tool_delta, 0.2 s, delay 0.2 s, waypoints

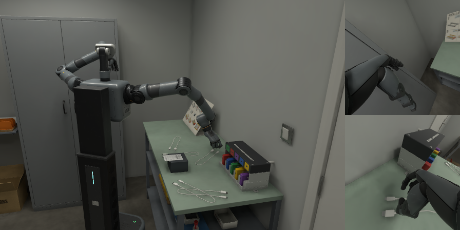R 315 749 1638, 19 94 28, 47 16 -87, 11, tips 17 27 108, 26 66 109, 6 44 75, -13 40 67. L -492 283 2111, 0 100 0, -28 0 -96, 96, tips 17 13 122, 29 -106 123, 6 -107 125, -18 -107 121. Base. Camera 1668, 0 30 95, 100 -1 0

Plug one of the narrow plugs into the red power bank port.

R497503507499500500499t500500500i500500501m500500499r500500498 L498500500 B500500500
